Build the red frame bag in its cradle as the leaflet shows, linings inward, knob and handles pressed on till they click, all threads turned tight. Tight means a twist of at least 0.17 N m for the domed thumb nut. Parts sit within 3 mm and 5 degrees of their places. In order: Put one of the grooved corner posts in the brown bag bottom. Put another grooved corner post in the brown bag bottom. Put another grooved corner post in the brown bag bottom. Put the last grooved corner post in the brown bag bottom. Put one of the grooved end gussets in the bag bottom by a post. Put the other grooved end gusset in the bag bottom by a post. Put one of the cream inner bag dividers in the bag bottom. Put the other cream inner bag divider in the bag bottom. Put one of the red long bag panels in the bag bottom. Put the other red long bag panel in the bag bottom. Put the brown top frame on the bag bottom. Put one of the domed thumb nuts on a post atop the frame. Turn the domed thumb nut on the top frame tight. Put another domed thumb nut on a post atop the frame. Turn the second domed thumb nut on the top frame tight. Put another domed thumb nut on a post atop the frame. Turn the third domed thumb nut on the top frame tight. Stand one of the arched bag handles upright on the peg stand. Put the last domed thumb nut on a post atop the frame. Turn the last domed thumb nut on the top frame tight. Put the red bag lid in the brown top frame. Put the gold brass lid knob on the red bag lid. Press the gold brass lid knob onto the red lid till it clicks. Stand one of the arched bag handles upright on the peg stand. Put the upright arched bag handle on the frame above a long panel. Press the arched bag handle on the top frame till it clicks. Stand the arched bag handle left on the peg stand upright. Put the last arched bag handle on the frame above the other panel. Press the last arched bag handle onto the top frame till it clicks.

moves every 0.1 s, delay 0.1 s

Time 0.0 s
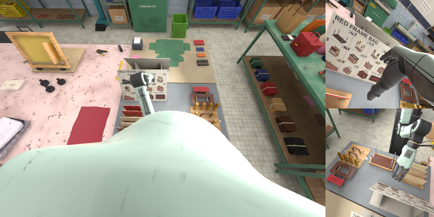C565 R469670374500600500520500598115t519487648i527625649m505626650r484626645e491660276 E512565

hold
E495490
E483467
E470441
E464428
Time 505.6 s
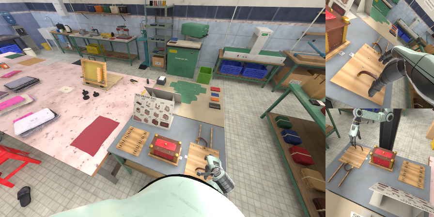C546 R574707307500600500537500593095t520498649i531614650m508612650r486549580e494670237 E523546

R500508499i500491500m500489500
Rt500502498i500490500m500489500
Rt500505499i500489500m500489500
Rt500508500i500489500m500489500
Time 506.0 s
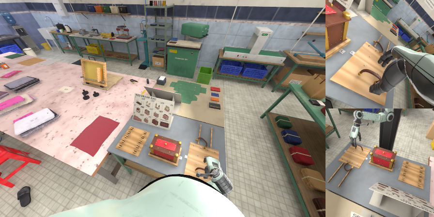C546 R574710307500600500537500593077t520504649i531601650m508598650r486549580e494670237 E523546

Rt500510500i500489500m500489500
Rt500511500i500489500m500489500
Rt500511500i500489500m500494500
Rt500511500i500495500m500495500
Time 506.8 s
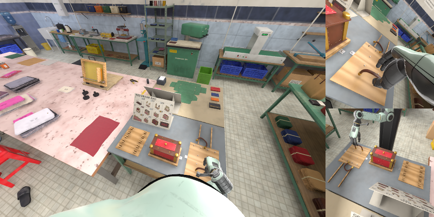C546 R574710307500600500537500593034t520528649i531581650m508582650r486549580e494670237 E523546

Rt499501500
Rt500502500
Rt501507499i500498499m500498499r500501498
Rt500502500i500501500m500501500r500501500
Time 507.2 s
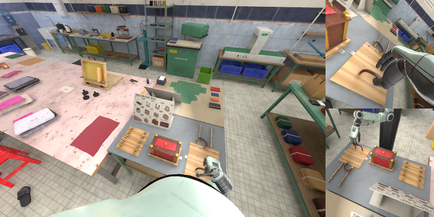C546 R574710307500600500537500593033t519529648i531581650m508581650r487548580e494670237 E523546

Ri500501500m500501500
hold
hold
R499507501t500502500i500498500m500497500
R499515501t500505500i500496500m500495500
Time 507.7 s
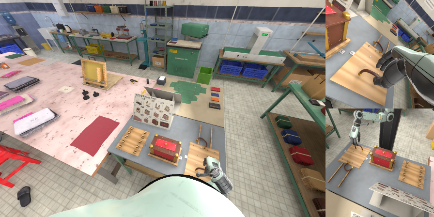C546 R574710307500600500537500593032t519530649i531581650m508581650r486549579e494670237 E523546

R499515500i500496500m500495500
R500511500t500504500i500496500m500495500
R500506500500501499500t500504500i500496500m500495500
Ri500496500m500495500
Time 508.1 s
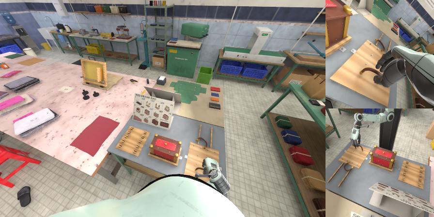C546 R574716307500600500537500593021t520536649i531577650m508575650r486549579e493670236 E523546

R500500500500500500500t500504500i500496500m500495500
Rt500504500i500496500m500495500
Rt500504500i500495500m500495500
Rt500504500i500495500m500494500
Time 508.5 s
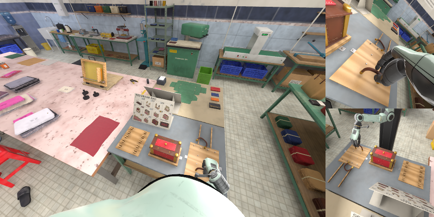C546 R574716307500600500537500593012t520540649i531572650m508569650r486549579e493670236 E523546

R499499499t500499500i500495500m500500499
R499493500i500495500
R500484501t500504499i500499500m500497499
R497475503t500510498i499499499m500494499r500500499
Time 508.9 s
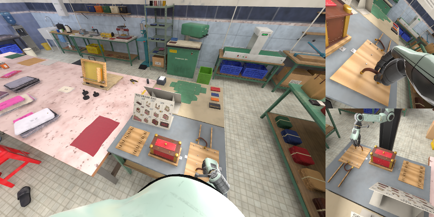C546 R574714307500600500537500593010t520538649i531567650m508569650r486549579e493670236 E523546

R492469506t501514496i499498498m499492498r500500496
R483464513t501514496i499495498m499493497
R474461520i499494498m499493497r500500496
R469460524r500500497
